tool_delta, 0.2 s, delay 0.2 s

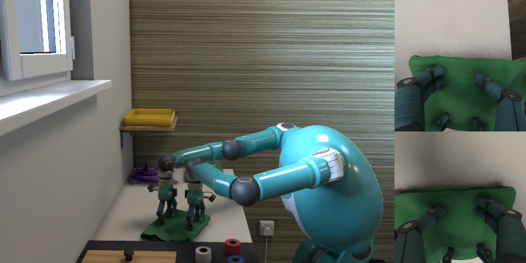R -118 676 1457, 0 100 0, 37 0 93, 55, tips 0 -37 145, 12 36 147, -12 36 146. L -1 677 1417, 0 100 1, -38 1 -93, 55, tips 0 37 146, 12 -36 146, -12 -36 147. Base. Camera 702, 0 21 98, 100 -1 0

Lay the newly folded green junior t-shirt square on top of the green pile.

R502499502500500500502t500499501i500500500m500502501 L503494501500499500501t500501500i500499501m500499500
